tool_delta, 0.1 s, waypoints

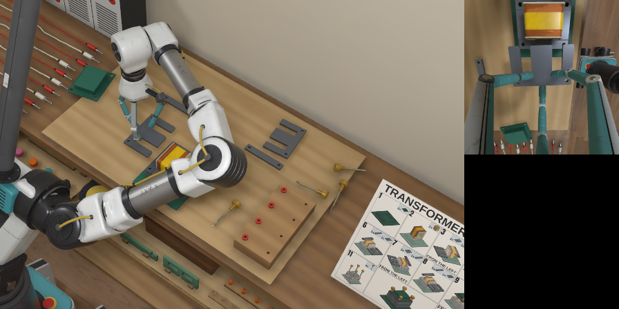R -153 1416 1122, 5 100 -4, -91 3 -41, 31, tips 0 -25 197, 24 13 198, -10 8 196. Base. Camera 2343, 5 80 59, 100 -6 0

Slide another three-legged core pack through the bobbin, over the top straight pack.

R506500536499500500534t500550477i439462460m550469465 B500500500
